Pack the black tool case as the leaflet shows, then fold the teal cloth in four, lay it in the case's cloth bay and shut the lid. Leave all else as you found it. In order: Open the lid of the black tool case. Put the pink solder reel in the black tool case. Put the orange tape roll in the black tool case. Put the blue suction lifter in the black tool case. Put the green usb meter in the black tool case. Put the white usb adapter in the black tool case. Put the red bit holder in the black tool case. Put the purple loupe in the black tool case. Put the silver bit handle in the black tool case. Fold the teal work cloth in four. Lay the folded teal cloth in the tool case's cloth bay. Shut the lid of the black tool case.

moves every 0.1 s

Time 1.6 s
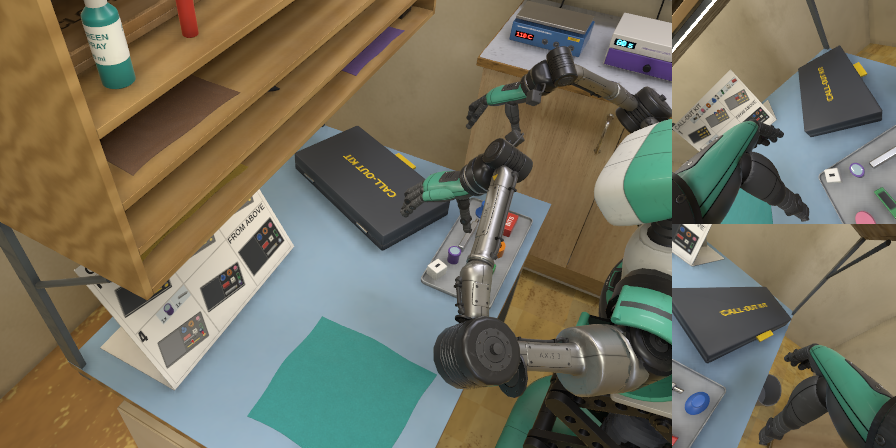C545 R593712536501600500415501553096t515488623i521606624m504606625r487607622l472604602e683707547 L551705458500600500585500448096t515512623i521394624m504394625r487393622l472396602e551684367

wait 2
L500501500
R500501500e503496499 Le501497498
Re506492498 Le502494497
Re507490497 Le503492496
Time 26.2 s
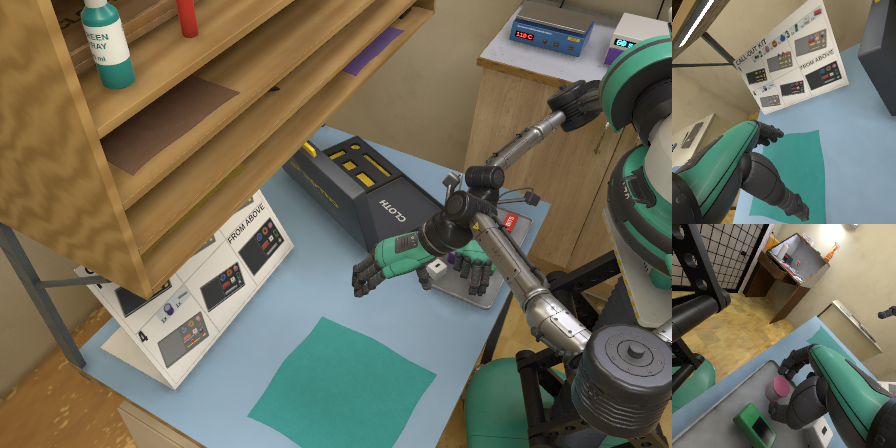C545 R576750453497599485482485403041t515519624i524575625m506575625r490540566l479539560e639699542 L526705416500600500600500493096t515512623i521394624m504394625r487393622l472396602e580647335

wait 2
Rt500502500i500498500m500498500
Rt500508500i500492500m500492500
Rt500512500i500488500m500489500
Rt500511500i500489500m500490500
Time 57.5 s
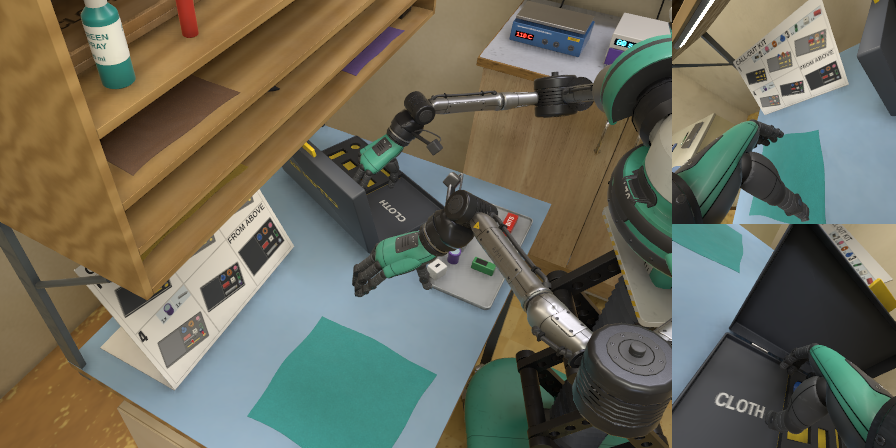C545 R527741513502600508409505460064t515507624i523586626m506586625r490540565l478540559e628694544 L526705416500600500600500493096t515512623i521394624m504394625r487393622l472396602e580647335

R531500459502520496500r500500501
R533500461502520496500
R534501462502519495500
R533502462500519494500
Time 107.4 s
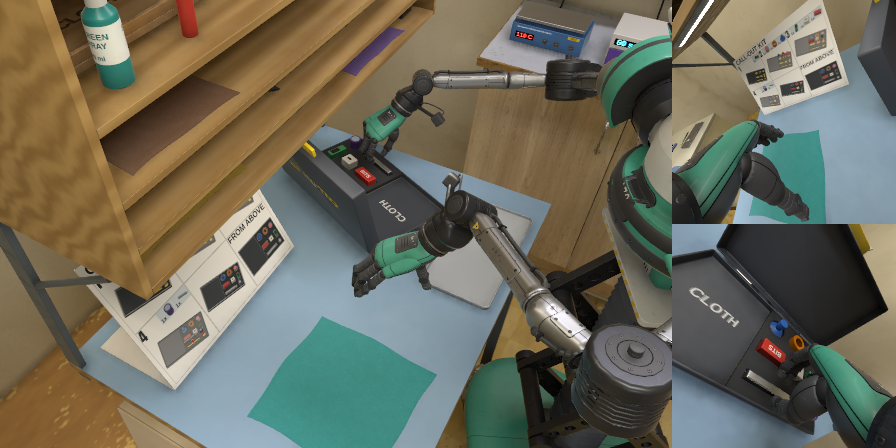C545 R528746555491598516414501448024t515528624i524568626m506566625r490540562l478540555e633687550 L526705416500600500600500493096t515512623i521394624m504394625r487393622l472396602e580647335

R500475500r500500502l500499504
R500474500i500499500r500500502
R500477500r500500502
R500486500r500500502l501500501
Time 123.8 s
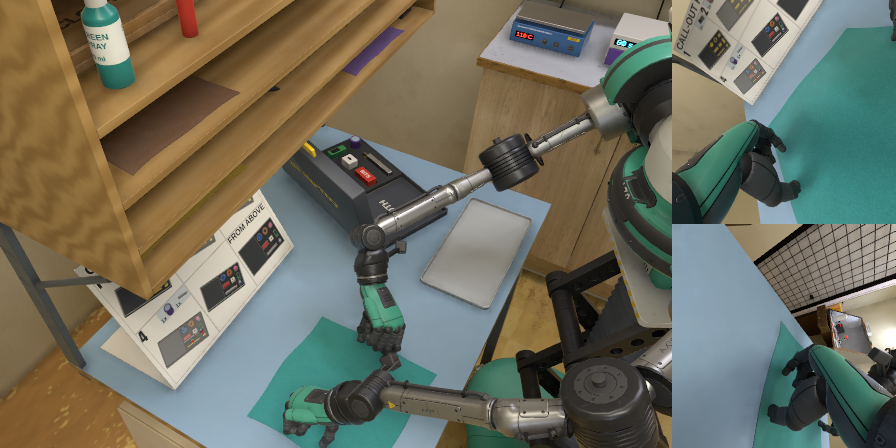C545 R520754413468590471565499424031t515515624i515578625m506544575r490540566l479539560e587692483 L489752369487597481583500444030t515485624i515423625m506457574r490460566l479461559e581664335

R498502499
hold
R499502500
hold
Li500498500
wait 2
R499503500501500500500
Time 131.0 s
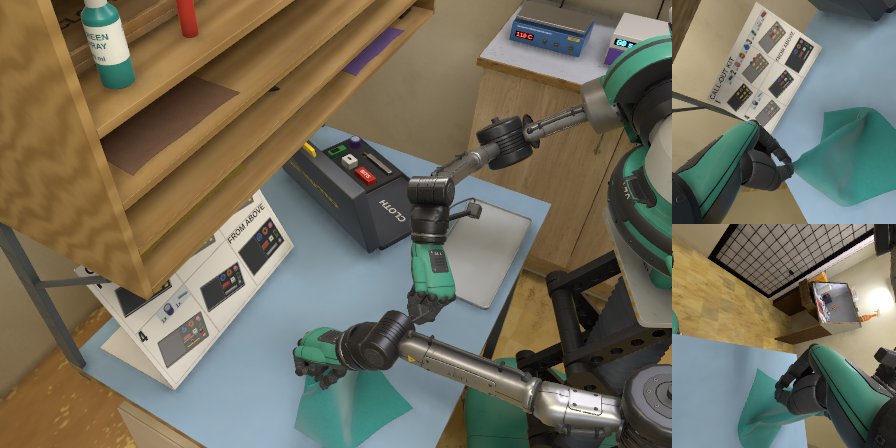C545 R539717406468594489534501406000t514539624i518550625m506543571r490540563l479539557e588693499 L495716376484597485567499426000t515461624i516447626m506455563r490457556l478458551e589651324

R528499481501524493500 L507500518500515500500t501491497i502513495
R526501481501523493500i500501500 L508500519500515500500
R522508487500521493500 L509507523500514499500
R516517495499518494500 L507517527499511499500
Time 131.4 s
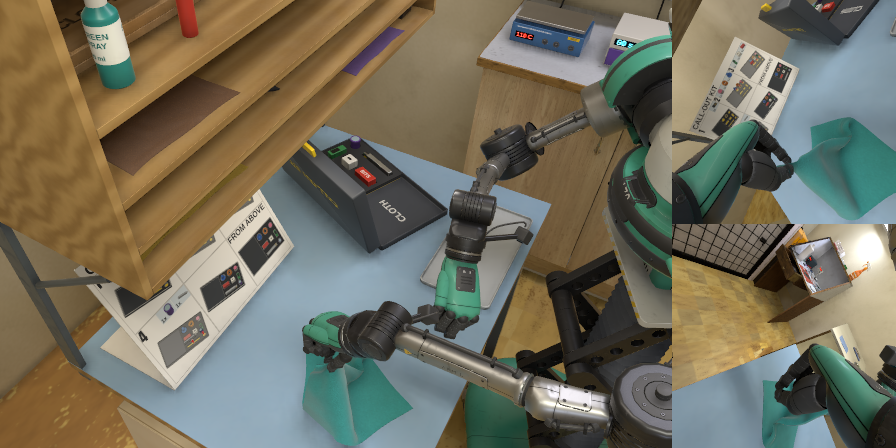C545 R550720400476597500501500400000t514539624i518550625m506543571r490540563l479539557e591697497 L499718385481597488549499413000t514461624i516447626m506455563r490457556l478458551e587652326

R506527509498510496500 L502527528498507499500e486507516
R498533521496503498500 L498534527497503499500e483507521
R494534528495501499500e523516525 L495534528496500499500t502489497i503514495
R494531530494500499500t500503498 L494531530494500500500t502487496i503516494
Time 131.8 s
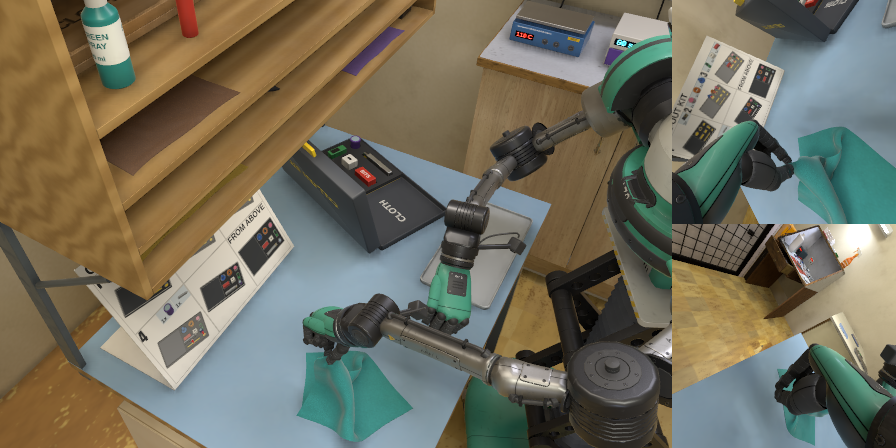C545 R550734409479598495495494400000t514539624i518550625m506543571r490540563l479539557e599703504 L497732397483597483546493411000t515461624i517447626m506455563r490457556l478458551e580656335

R494528530493500498500 L495528530493500500500t502485495i503518493
R494525530492500498500t500504498 L495525529492500499500t501484494i502520492
R494524530492500499500t501505499i501500500m500501499r500500499l500501499 L494524529492500499500t502482493i503522491
R493521530491500499500m500501498r500501498 L494521530491500499500t502480492i504524490
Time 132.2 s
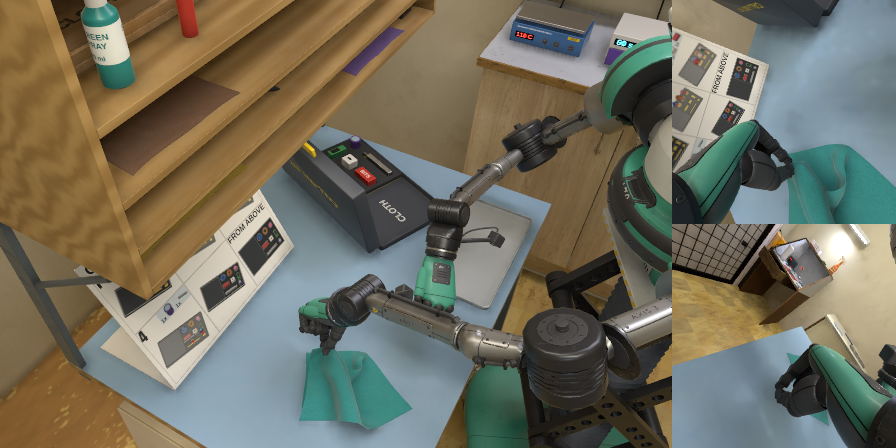C545 R547745421481597484495483402000t514539624i519550625m506544570r490541563l479540557e608707515 L495743410485595472545481413000t515462625i517448626m506455563r490457556l478458551e572660350

R493518530490500498500l500501499 L494518530490500499500e487506546
R493515530489500497500l500500499 L493515530489500499500e489506552
R494512528489500498500t500504499 L494512528489500499500
R495510523491500498500i499501500 L496510524490500499500
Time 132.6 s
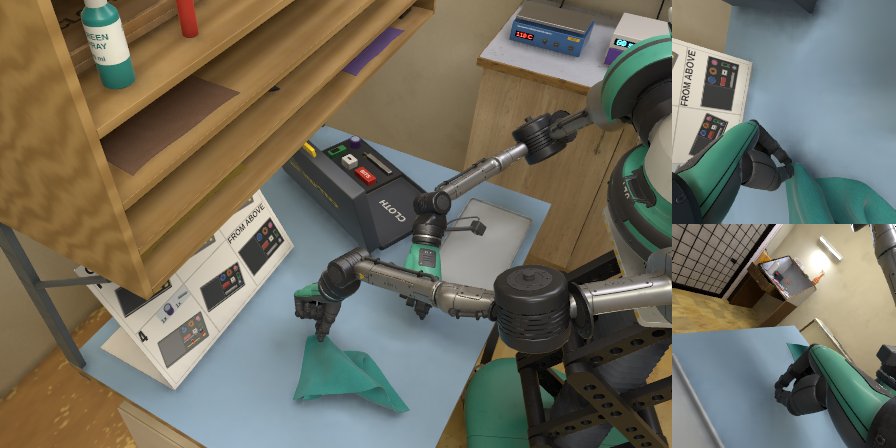C545 R544751433484594468494467406000t514540624i519550625m506544569r490541562l478540555e615707522 L492750421488590457544466417000t515462625i517448626m506455563r490457556l478458551e567664372

R497506513495500499500 L498505514
R499502504498500500500t501503498i500501500 L499501504498500500500
Lt502481493i503520492
Lt501487496i502514495
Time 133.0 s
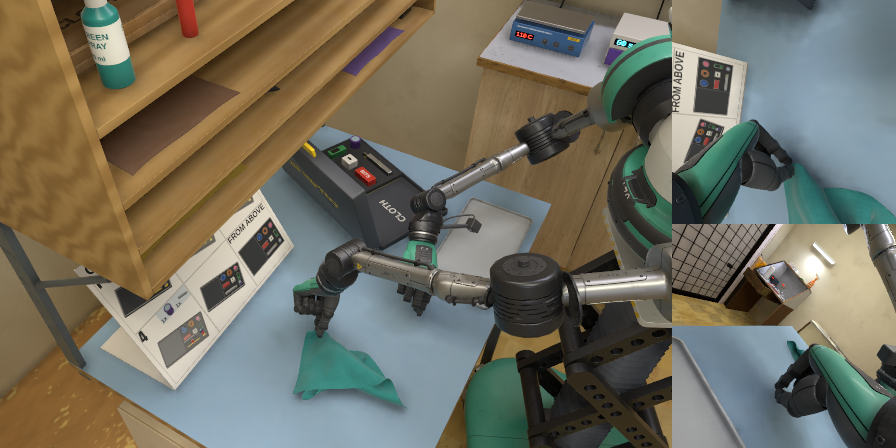C545 R544752436485593465493464407000t514539623i519550625m506544569r490541561l478540555e617708523 L492751423489588454544463418000t515462625i518448626m506455563r490457556l478458551e567666379

Rt500504499 L500499500t501489497i501512496
Ri500501500
Rm500500499r500500499 L500499501
hold
hold
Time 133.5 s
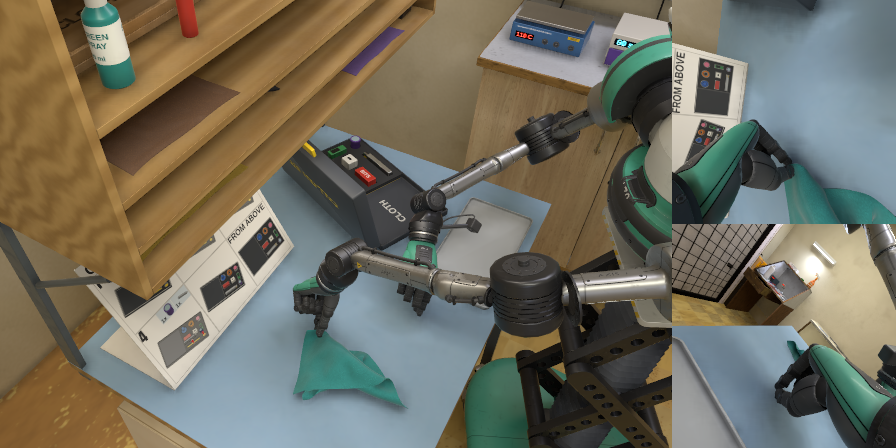C545 R544752436485593465493464407000t514539623i519550625m506544568r490541561l478540555e617708523 L492751424488588454544463418000t514463625i517448626m506455563r490457556l478458551e567666379

hold
L500499500
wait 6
R497494496502506498500 L503493488505500501500
R493489492503512497500t500498499i500506501m500500501r500500501 L506485475509500502500
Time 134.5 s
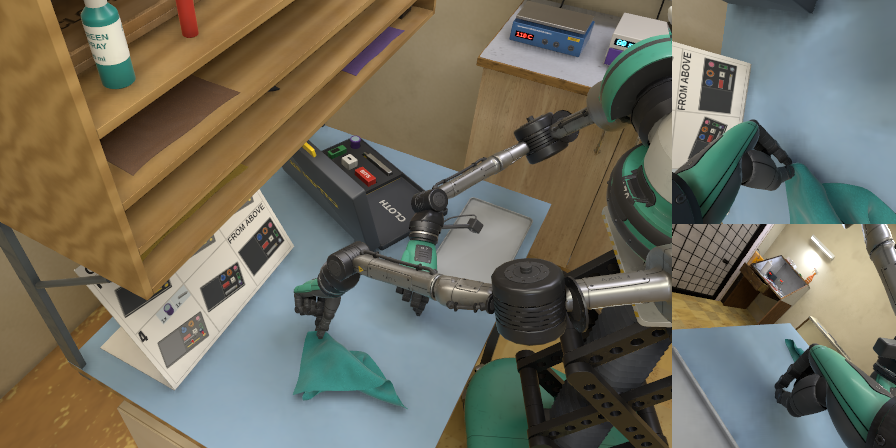C545 R542750435485594468487466407000t514539623i519550625m506544568r490541561l478540555e617707523 L492749421487590458545467417000t514463625i517449626m506455563r490457556l478458551e567665375

R490492488504518496500t500484501i498520503m500499504r500500502l500500502 L506480468511499502500t501487495i502513495
R487499485504523494500t500474500i499530503m500500505r499500503l501499503 L507478467512498502500t502485495i503515495
R485499485503525494500t500477500i497529500m500500505 L507475467512497501500t502481494i503517493e513486450
R484497486502525494500i498519498r500500502l500499502 L507474467511496501500t502479493i503519492e516486454
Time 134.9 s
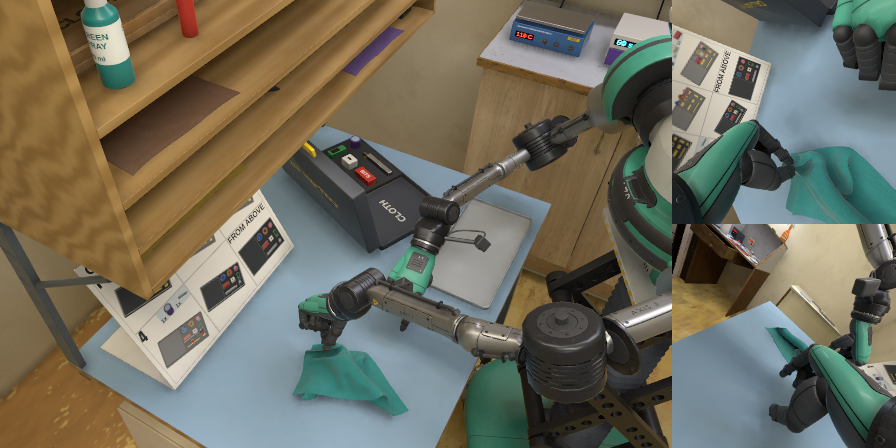C545 R537749429484596479454474415031t514514623i516578628m506544574r490541564l479539558e615709519 L495739407485595473548483414000t516462625i519449626m506455563r490457556l478458551e571658351

R485495486501526494500t501496500i499507497r500500502 L505472468510495501500t501478492i501521490
R485494486501526494500i500500498l500500501 L505471468510494500500t502476491i503523489
R484494486501526494500t501501500i500498499r500499501 L504469469509492499500
R484495486500526493500t500502501e495507466 L503469470508490498500
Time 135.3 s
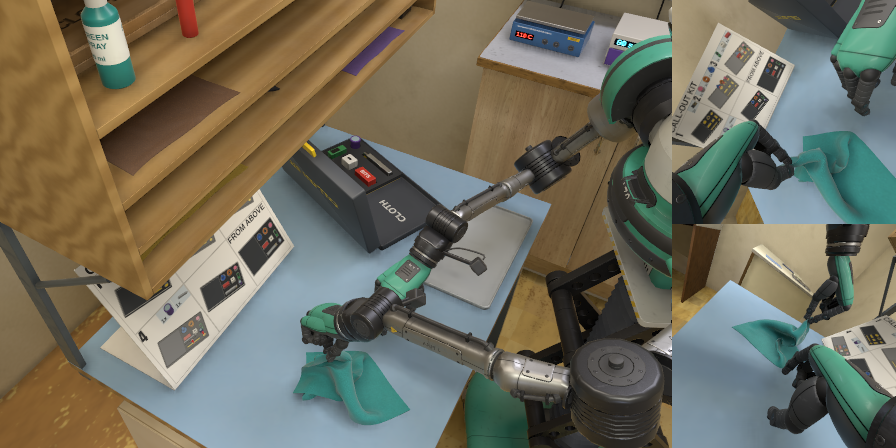C545 R530747423487598485423481439034t514513624i516580626m506544575r490541566l478539559e615714505 L497726394486598485557496418000t514462625i517448626m506455563r490457556l478458551e580654335

R485496487499526493500i499499500e489500473 L501468472507488497500
R484497487499525494500e485496477 L498471473507486496500
R484498488498525494500t500501500e487496472 L494482472507485495500t503480492i504521491
R485498488497526494500e492498466 L490497471506485494500t502486495i502515494
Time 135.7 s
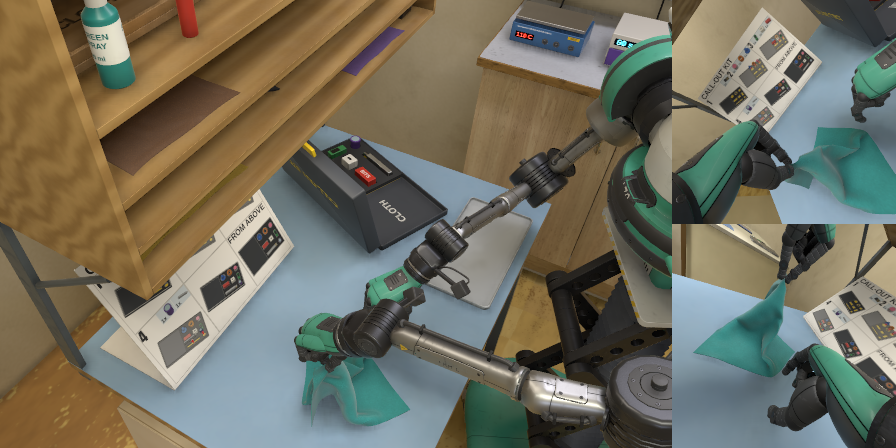C545 R523746418492599486404488473032t514514624i515579626m506544575r490540566l478539559e610713494 L496716382494600494573500432000t514462625i516448626m506455563r490457556l478458551e586651327

R485497487496526494500t501501500i500499500e491495466 L487510473505487494500t502488496i502513495
R486497487496525494500e485489473 L487519476505489496500
R485495488495525495500e480484479 L489522481503492498500t502487496i503514495
R486494488495524496500e479482481 L490522484501495499500t502488496i503513495
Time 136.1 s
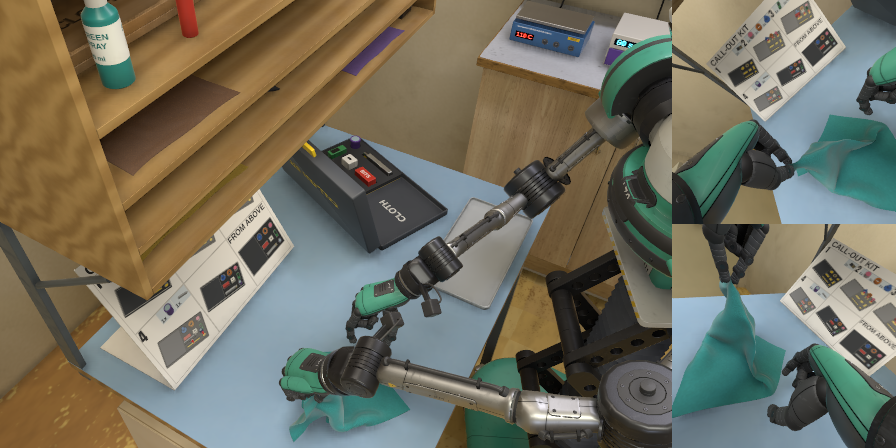C545 R517744412494598482401496511031t515515624i515579626m506544575r490540566l478539559e604709481 L491724372500600500582499443000t515462625i518448626m506455563r490457556l478458551e586654328

R489496491496520497500e482484484 L492521487500496500500t502487496i502514495
R492499493497515498500e486487489 L493518489500497500500
R496501496498509499500e491491495 L496511493500498500500
R498500499e494494501
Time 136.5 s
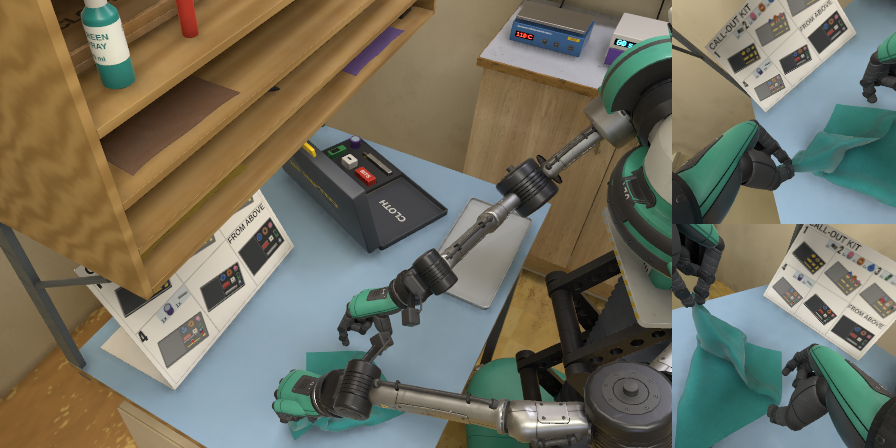C545 R514744409493598479405500530031t515515624i515579626m506544575r490540566l478539559e598703477 L489731368501600500584499446000t514463625i517449625m506455563r490457556l478458551e584658330

hold
hold
hold
hold
L500500500
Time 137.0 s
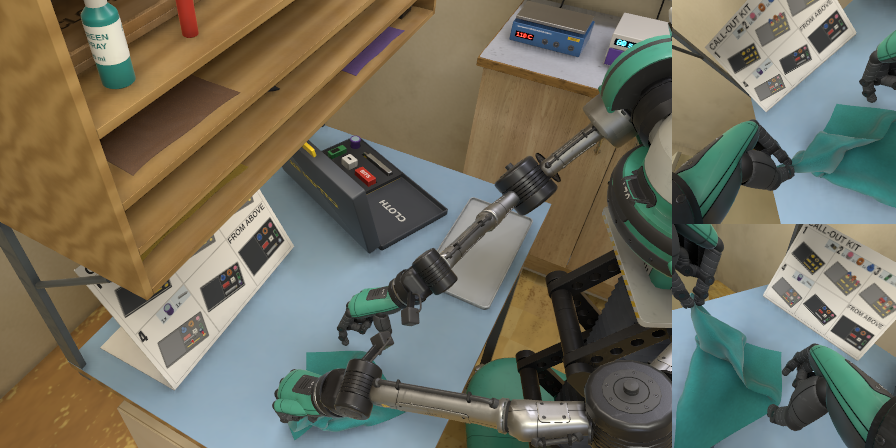C545 R514744409493598479405499530031t515515624i515579626m506544575r490540566l478539559e597702477 L489731368501600500584499446000t514463625i517449625m506455563r490457556l478458551e584658330

hold
hold
L500500500
hold
hold
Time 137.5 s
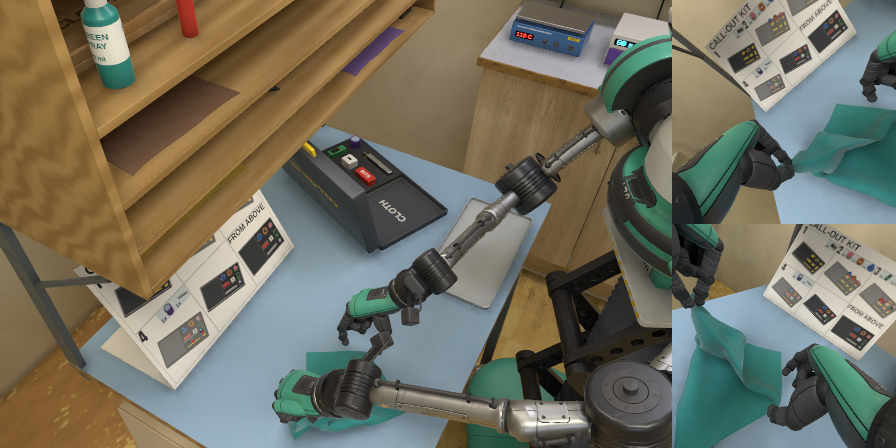C545 R514744409493598479405499530031t515515624i515579626m506544575r490540566l478539559e597703477 L489731368501600500584499446000t514463625i517449625m506455563r490457556l478458551e584658330

L501500500
hold
R501502499500502500500
R501506497500506500500
R501511494500509500500
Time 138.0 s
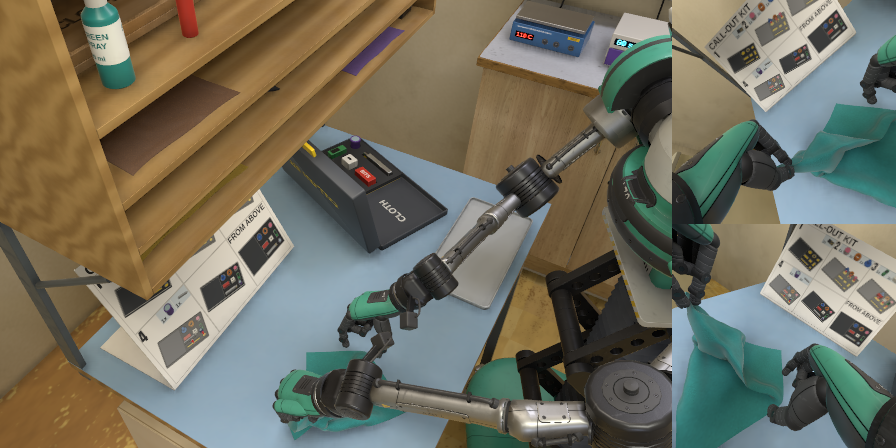C545 R514746408492598480406500535031t515515624i515579626m506544575r490540566l478539559e597702475 L489731368501600500584499446000t514463625i517449625m506455563r490457556l478458551e584658330

R501514492500512500500
R501515492500514500500
R501514492500514500500
R501512493500512500500
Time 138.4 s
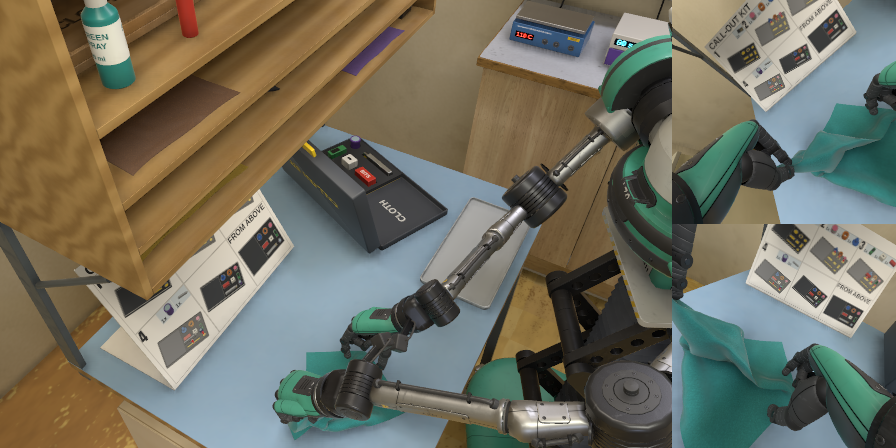C545 R514752405488598482415500553031t515515624i515579626m506544575r490540566l478539559e598700466 L489731368501600500584499446000t514463625i517449625m506455563r490457556l478458551e584658330

R501510495500509500500e495489487
R500507497500506500500
R500507499500503500500e495493497
R500506500
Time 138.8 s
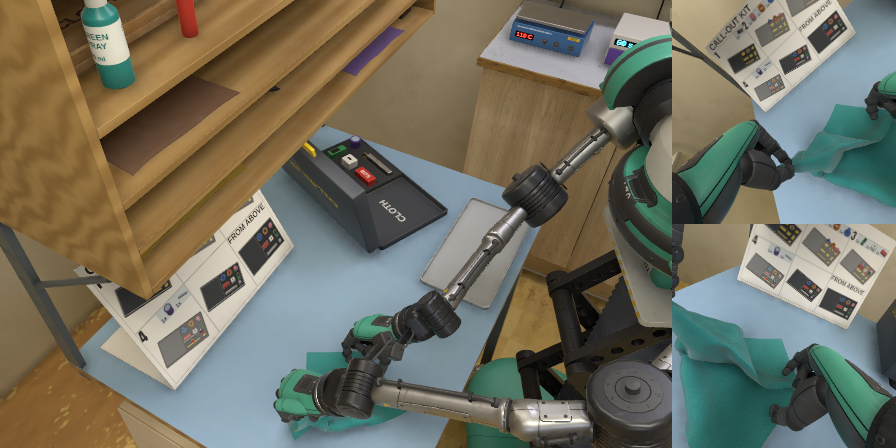C545 R515754403487597482420500559030t513516624i515579626m506544575r490540566l478539559e596696462 L489731369501600500584499446000t514463625i517449625m506455563r490457556l478458551e584658330

R500504501
hold
Rt503499501
hold
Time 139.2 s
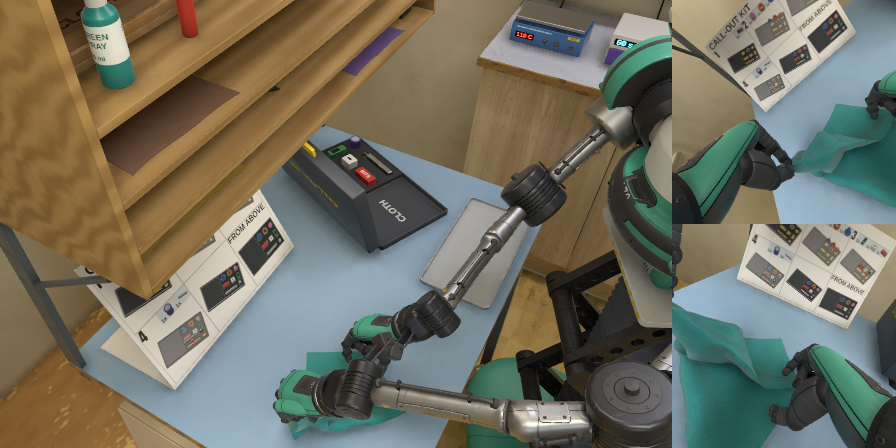C545 R515754403487598482420500559030t514516624i515578626m506544575r490540566l478539559e596696463 L489731368501600500584499446000t514463625i517449625m506455563r490457556l478458551e584658330

hold
R500504500500500500500t503498500
R500503500t503498500
R500503500500500499500
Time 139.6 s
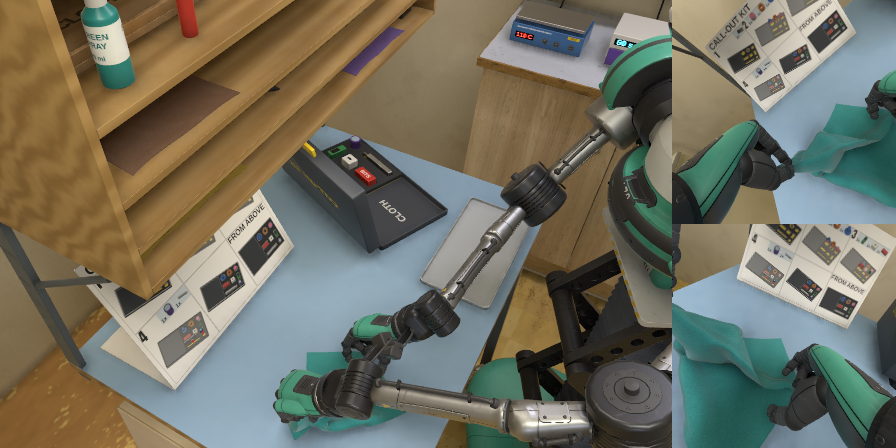C545 R514754404487597482420501560031t516515624i515578626m506544575r490540566l478539559e596696463 L489731368501600500584499446000t514463625i517449625m506455563r490457556l478458551e584658330

Rt502499500
hold
hold
Rt498505500i500495500
hold
